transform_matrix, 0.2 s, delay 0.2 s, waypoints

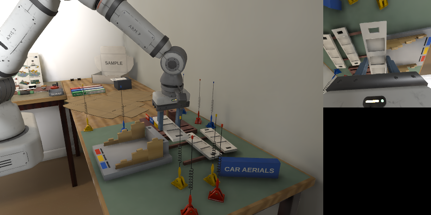R 547 -283 128, 5 19 -98, -98 20 -1, 51. Base. Camera 159 -866 431, 50 80 -33, 85 -53 -1
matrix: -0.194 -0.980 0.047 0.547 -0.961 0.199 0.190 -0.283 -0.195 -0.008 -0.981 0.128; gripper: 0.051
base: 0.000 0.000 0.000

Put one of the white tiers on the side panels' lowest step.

matrix: -0.170 -0.985 0.033 0.423 -0.966 0.173 0.193 -0.217 -0.196 0.001 -0.981 0.118; gripper: 0.043
